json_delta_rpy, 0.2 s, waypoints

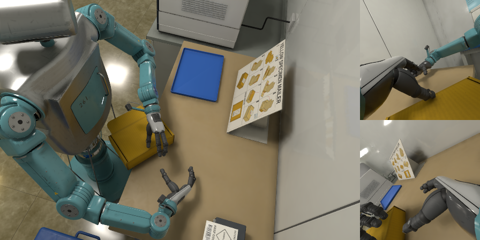R 507 -116 925, -46 87 -17, 88 41 -24, 96, tips 15 -12 123, 22 106 124, 4 106 126. L 397 -60 953, 13 -61 -78, -68 52 -52, 75, tips 23 -11 127, 21 -101 126, 4 -101 125. Base. Camera 546 -470 1843, -8 54 -84, 96 26 7

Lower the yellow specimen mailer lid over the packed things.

{"right": {"position": {"x": 1.9, "y": -1.2, "z": -1.0}, "rotation": {"roll": 0.1, "pitch": 0.1, "yaw": 0.0}, "thumb": {"thumb_x": 0.0, "thumb_y": -0.1, "thumb_z": 0.0}, "index": {"index_x": -0.1, "index_y": 0.0, "index_z": 0.0}, "middle": {"middle_x": -0.1, "middle_y": 0.2, "middle_z": 0.0}}, "left": {"position": {"x": 1.4, "y": -1.5, "z": -1.1}, "rotation": {"roll": 0.6, "pitch": 0.3, "yaw": 0.0}, "grip": 1.00, "thumb": {"thumb_x": -13.0, "thumb_y": 39.0, "thumb_z": -11.0}, "index": {"index_x": -0.1, "index_y": 0.7, "index_z": -0.1}, "middle": {"middle_x": 0.0, "middle_y": 1.0, "middle_z": 0.0}}, "base": {"forward": -0.1, "left": -0.2, "turn_left": 0.0}}
